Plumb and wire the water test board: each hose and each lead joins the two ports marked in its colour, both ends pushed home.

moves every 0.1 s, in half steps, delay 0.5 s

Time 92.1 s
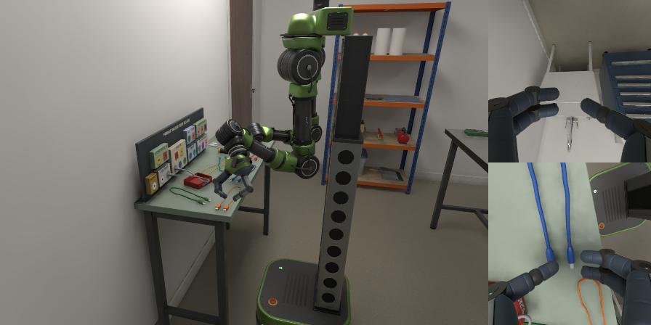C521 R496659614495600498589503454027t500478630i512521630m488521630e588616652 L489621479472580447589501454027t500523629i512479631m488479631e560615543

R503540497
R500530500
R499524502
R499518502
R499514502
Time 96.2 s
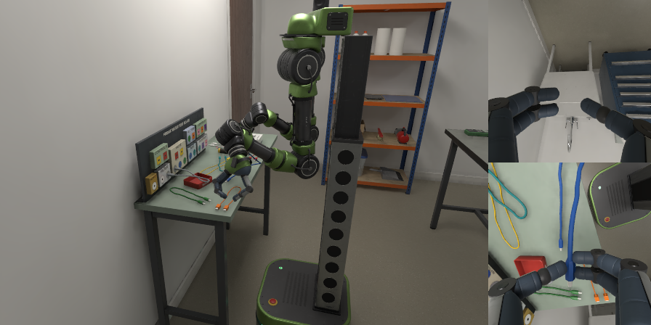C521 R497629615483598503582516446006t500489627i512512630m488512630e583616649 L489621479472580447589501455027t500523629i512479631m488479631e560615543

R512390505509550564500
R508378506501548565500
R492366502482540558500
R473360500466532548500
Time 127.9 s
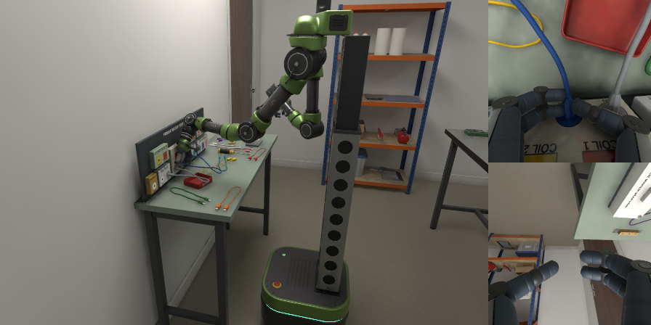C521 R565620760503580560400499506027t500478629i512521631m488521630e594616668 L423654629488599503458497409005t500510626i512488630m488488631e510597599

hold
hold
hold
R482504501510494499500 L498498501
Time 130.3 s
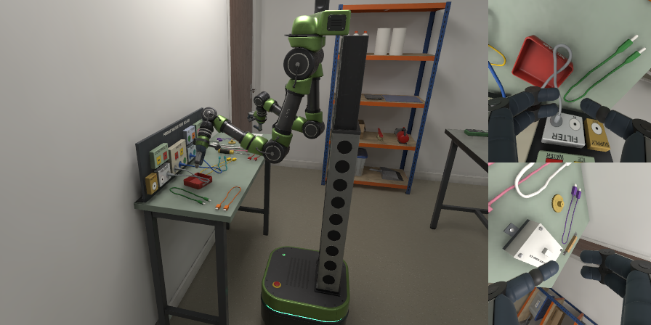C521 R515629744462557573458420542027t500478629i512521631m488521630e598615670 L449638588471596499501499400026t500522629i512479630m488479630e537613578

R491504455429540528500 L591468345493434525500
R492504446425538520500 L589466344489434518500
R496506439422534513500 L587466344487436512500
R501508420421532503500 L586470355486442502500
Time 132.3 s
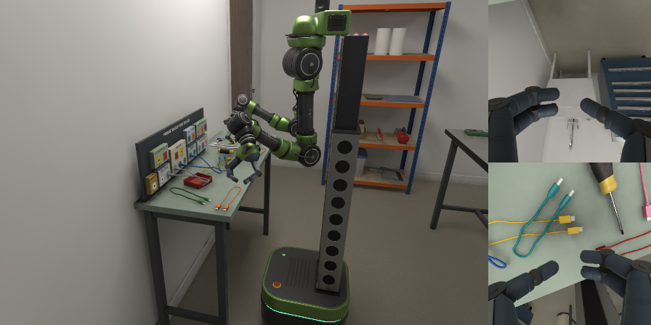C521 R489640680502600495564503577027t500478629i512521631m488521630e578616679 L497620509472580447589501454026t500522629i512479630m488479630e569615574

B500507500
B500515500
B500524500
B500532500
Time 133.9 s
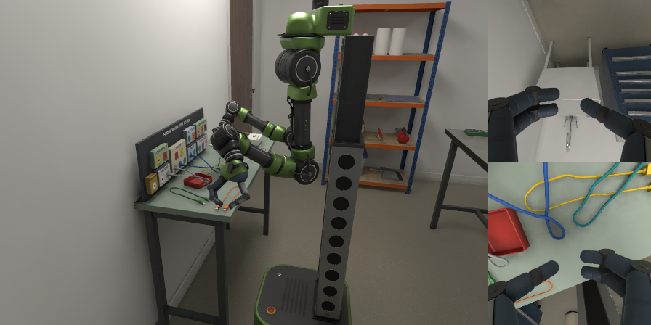C521 R475640629501600495564503577027t500478629i512521631m488521630e564616627 L484620458473580447589500455026t500522629i512479630m488479630e555615523

B500558501
B500553501
B500548501
B500542500
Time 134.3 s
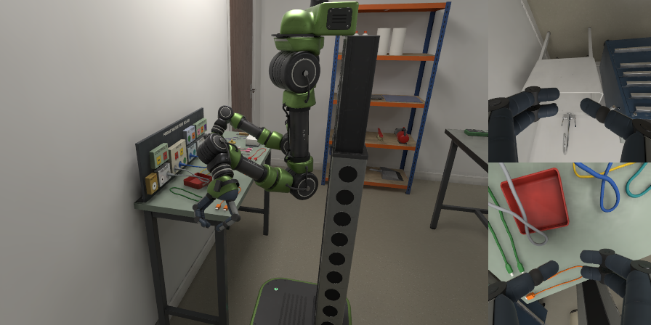C521 R468640603501600495564503577027t500478629i512521631m488521630e558616606 L478620432473580447589501455026t500522629i512479630m488479630e550615501

B500536500
B500528500
B500521501
B500513500
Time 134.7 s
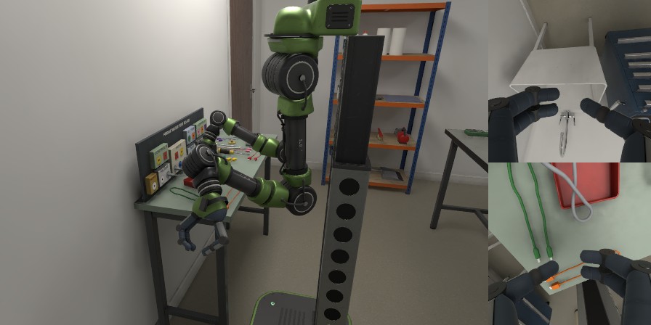C521 R461640576501600495564503577027t500478629i512521631m488521630e550616576 L471621406473580447589501455026t500522629i512479630m488479630e542615471

hold
hold
hold
hold
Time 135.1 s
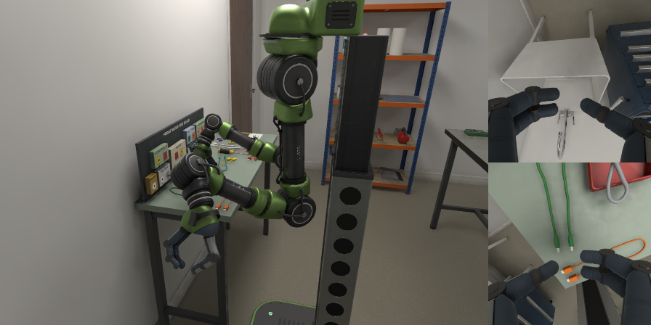C521 R457640563501600495564503577027t500478629i512521631m488521630e547616563 L468621393473580447589501455026t500522629i512479630m488479630e539615458

hold
hold
R502518499
R504540505
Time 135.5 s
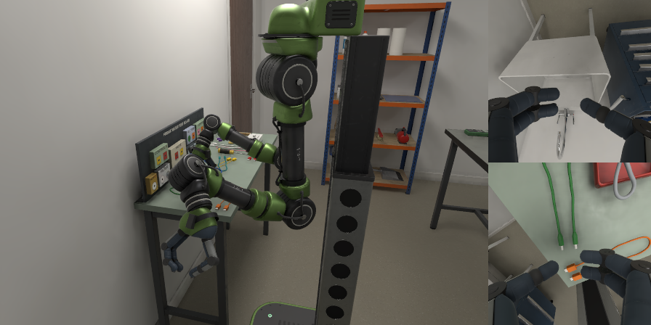C521 R457640563501600495564503577027t500478629i512521631m488521630e547616562 L468620392473580447589501455026t500522629i512479630m488479630e539615457

R505566511500502500500
R504580513
R503578510501502502500
R504564505
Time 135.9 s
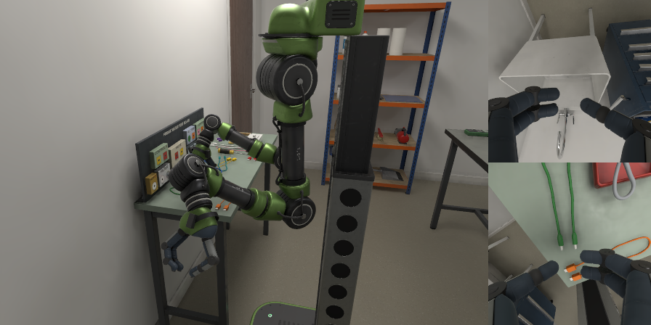C521 R457641562501600495564503577027t500478629i512521631m488521630e547616562 L467620392473580447589501455026t500522629i512479630m488479630e538615457

R503540503
hold
hold
hold
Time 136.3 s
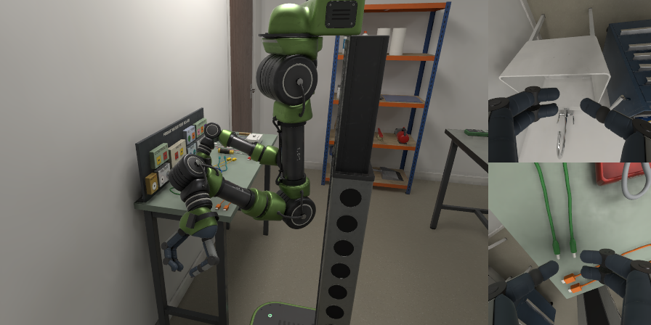C521 R458653564501600495564503577027t500478629i512521631m488521630e550616561 L468620392473580447589501455026t500522629i512479630m488479630e538615457

hold
R502498499
hold
hold
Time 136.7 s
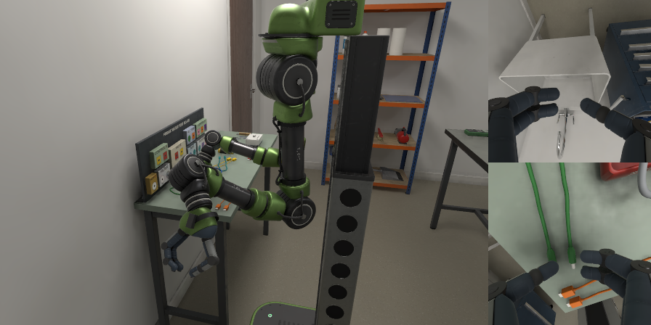C521 R458659565501600495565503576027t500478629i512521631m488521630e552616561 L467620392473580447589501455026t500522629i512479630m488479630e538615457

R502498501
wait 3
R506516500500496500500
R509534502500492500500
R509544502
R506540500
R502530499
R501522498
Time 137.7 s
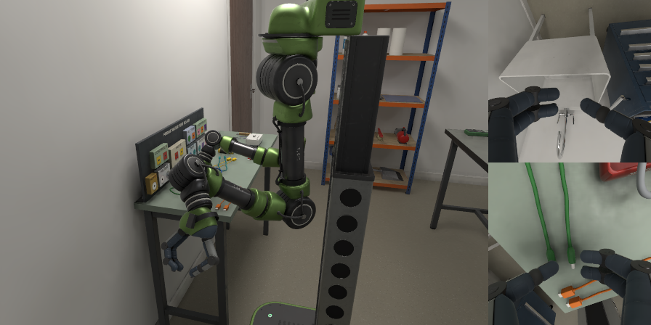C521 R458659565501600495564503576027t500478629i512521631m488521630e552616561 L468620392473580447589501455026t500522629i512479630m488479630e538615457

R499518496
R499514496
R499508498
R502504499
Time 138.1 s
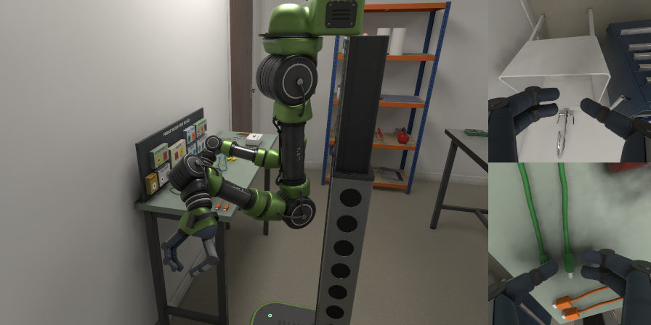C521 R459665565501600495562503579027t500478629i512521631m488521630e553616561 L468620392473580447589501455026t500522629i512479630m488479630e538615457

hold
hold
R502504499t500504500i500496500m500495500
R502506499
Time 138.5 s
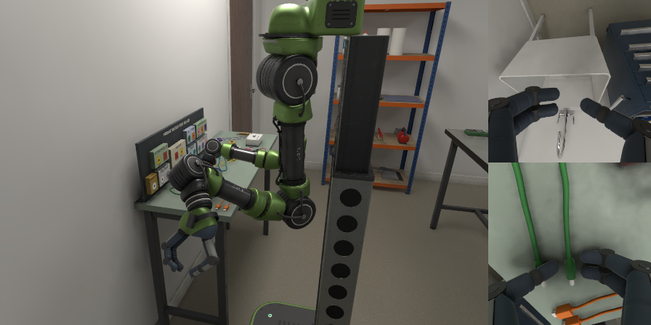C521 R458668564501600495562503579026t500478629i512521630m488521630e553616561 L468620392473580447589501455026t500522629i512479630m488479630e538615457

R502506501499500498500t500504500i500496500m500495500
Rt500504501i500496501m500495500
Rt500504501i500496501m500495500
R504506501t500504501i500496501m500495500
Rt500504501i500496501
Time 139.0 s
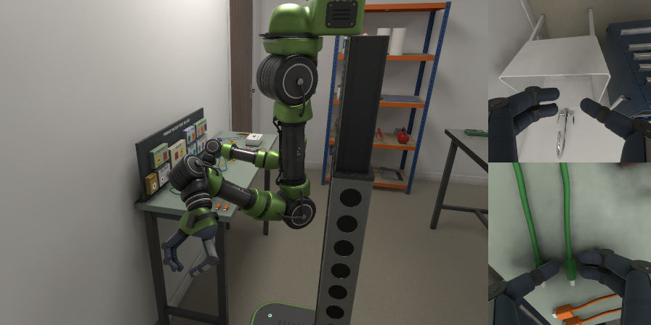C521 R458668564501600495562504579022t500480629i512519630m488519630e553616561 L468620392473580447589501455026t500522629i512479630m488479630e538615457

R504504501t500499501i500500501m500499500
R504490501t500503498i500498499m500496498
R504470501t500509495i500493497m500491496
R502432501t500513492i500491495m500489494
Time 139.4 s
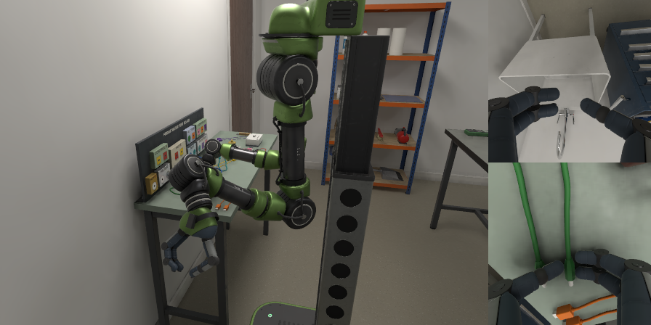C521 R458668564501600495562504579011t500485629i512514630m488513631e552616561 L468620392473580447589501455026t500522629i512479630m488479630e538615457

R502406499
R504422499
Rt500510494
R502486499
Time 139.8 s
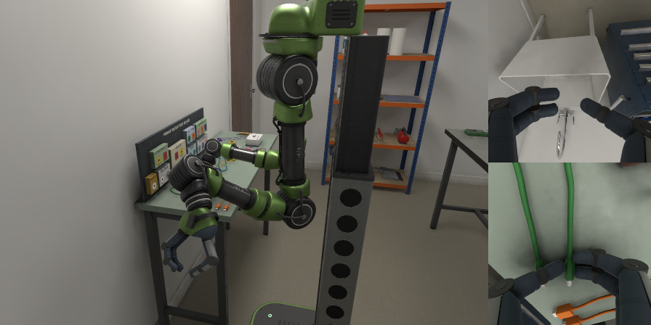C521 R458667564501600495562503579007t500487628i512512630m488511630e552616561 L467620392473580447589500455026t500522629i512479630m488479630e538616457

hold
hold
hold
hold
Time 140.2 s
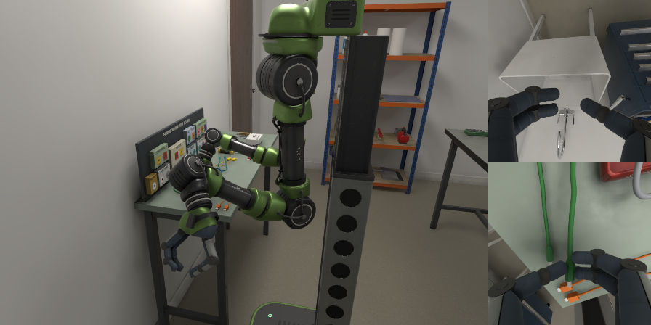C521 R459655564501600495562503579006t500489627i512511630m488511630e551616561 L468620392473580447589501455026t500522629i512479630m488479630e538615457

R502472499
R502444501501498502500
R502414501507490508500
R504400501517480516500
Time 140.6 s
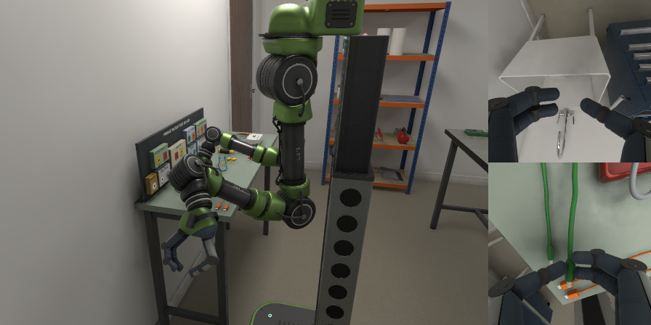C521 R458654564502600495562503579006t500488627i512511630m488511630e551616561 L467620392473580447589501455026t500522629i512479630m488479630e538615457

R506408498531466526500
R505426496541454532500
R506444498546444534500
R506454498550440533500
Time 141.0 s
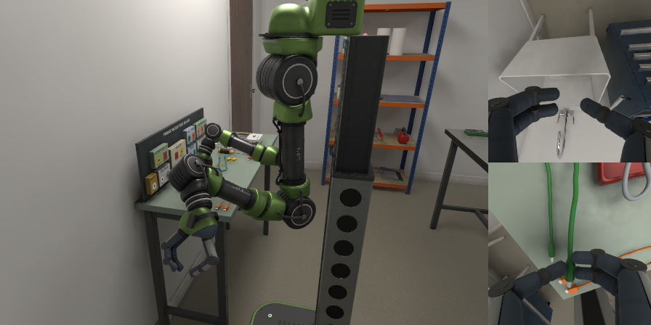C521 R458647565500600496560503580006t500488627i512511630m488511630e550616562 L467620392473580447589501455026t500522629i512479630m488479630e538615457

R506462498551438531500
R504466499552438528500
R504468499554436526500
R502468499553436524500
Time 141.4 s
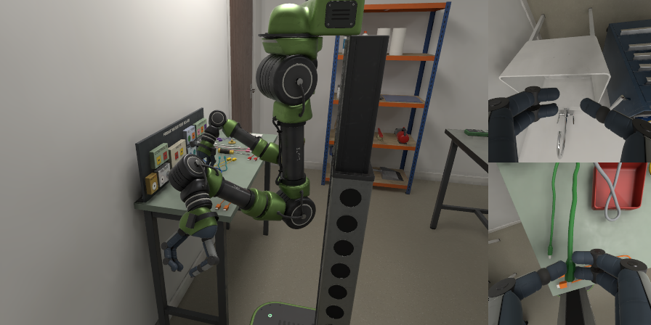C521 R458634565485598512543496590006t500488627i512511630m488511630e551616561 L467620392473580447589500455026t500522629i512479630m488479630e538615457

R502470499554436519500
R500470500555436517500
R499470502557436514500
R497472503556434512500
